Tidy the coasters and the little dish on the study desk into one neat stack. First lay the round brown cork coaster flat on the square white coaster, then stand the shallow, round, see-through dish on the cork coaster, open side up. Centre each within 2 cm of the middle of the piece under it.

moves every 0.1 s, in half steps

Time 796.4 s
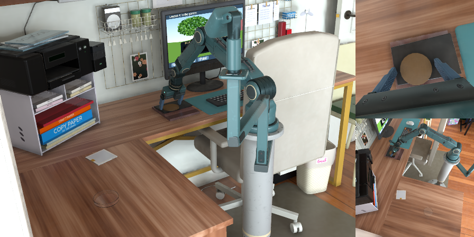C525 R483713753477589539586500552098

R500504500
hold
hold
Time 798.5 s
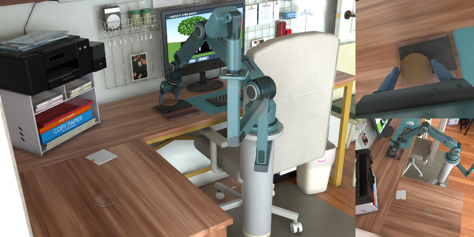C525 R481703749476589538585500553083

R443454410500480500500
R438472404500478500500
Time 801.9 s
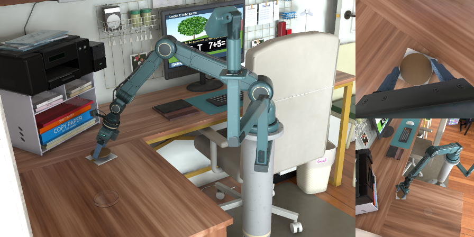C525 R412714638455589508518500598083

R502526501
R500514500
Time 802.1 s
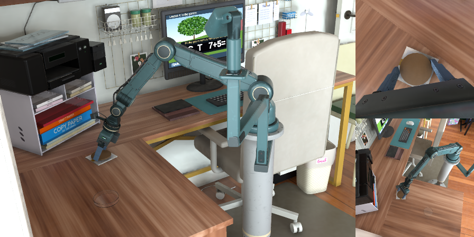C525 R412716638455589508518500598083

R500506500
hold
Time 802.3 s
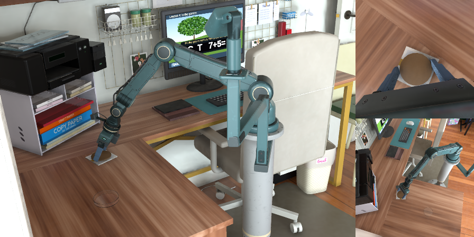C525 R412717638455589508518500598083

hold
R500500500500500500527
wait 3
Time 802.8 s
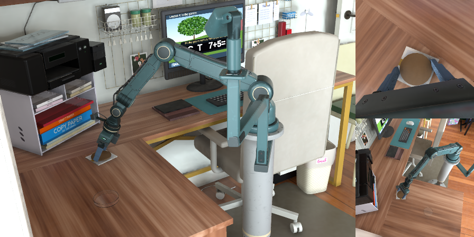C525 R412717638455589508518500598083

hold
hold
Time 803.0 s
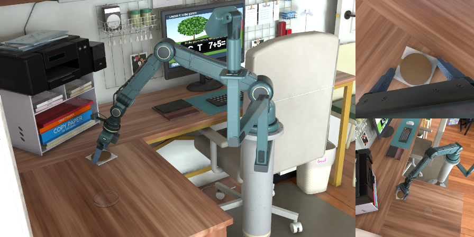C525 R412717638455589508518500598110

R500498500
R500488500
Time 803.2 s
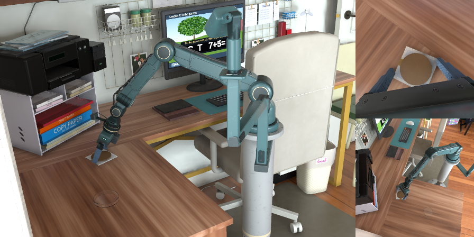C525 R412717638455589508518500598110

R502472497
R505444484501496498500
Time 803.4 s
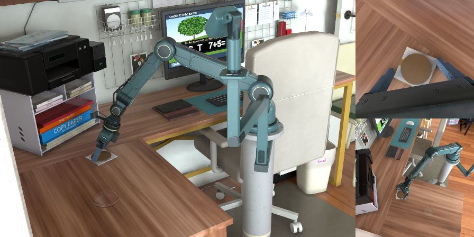C525 R412715638455589508518500598110

R508422463501490498500
R514418433500484500500
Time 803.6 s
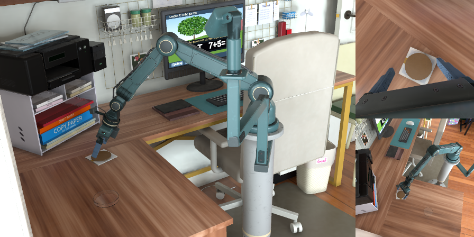C525 R413708635455589507516500599110

R524434407500480500500
R528458388500478500500
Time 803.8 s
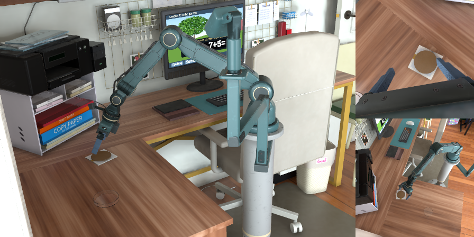C525 R415701626455589504509500600110

R530474379500476497500
R531488378500476497500
